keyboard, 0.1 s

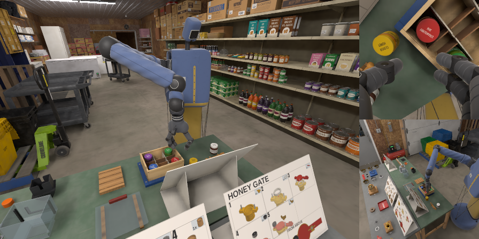R -7 550 774, 5 100 7, -93 2 38, 52, tips 0 -38 176, 15 36 178, -15 36 178. Base. Camera 1485, -1 44 90, 100 2 0

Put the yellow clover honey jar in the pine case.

> d16 f1 s5 k3 e2 j2
